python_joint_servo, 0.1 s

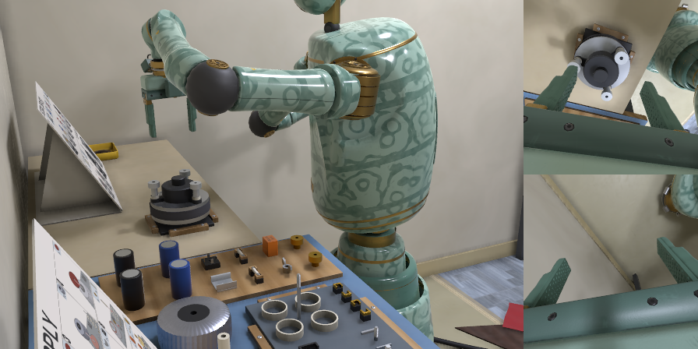R joints 57 22 123 126 83 131 -22, 34 -523 752, -2 -1 -100, 0 100 -1, 110. L joints 111 37 -78 105 150 -132 -125, 480 155 1025, -1 1 -100, -89 -45 0, 80. Torso joints 236. Base. Camera 267 1376 1328, 1 -95 -32, -100 0 -3
right.servo_j([0.998, 0.378, 2.141, 2.204, 1.449, 2.288, -0.392])
right.gripper.move(0.110)
left.servo_j([1.931, 0.643, -1.365, 1.835, 2.614, -2.309, -2.173])
left.gripper.move(0.080)
torso.move(0.236)
base.move(0.000, 0.000, 0.000)

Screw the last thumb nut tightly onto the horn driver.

right.servo_j([0.999, 0.379, 2.141, 2.203, 1.448, 2.288, -0.392])
left.servo_j([1.965, 0.547, -1.366, 1.724, 2.634, -2.336, -2.201])
